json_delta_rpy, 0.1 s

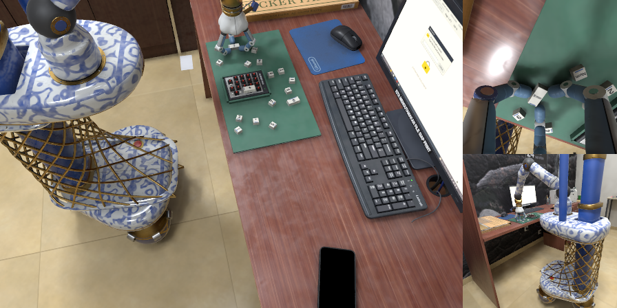R 506 138 760, 0 0 -100, 15 -99 0, 30, tips 0 -23 133, 20 11 133, -20 12 132. Base. Camera 484 -822 1672, -1 52 -85, 100 -5 -4

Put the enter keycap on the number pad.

{"arm": {"grip": 0.15, "index": {"index_x": -1.0, "index_y": -0.6, "index_z": 0.0}}}
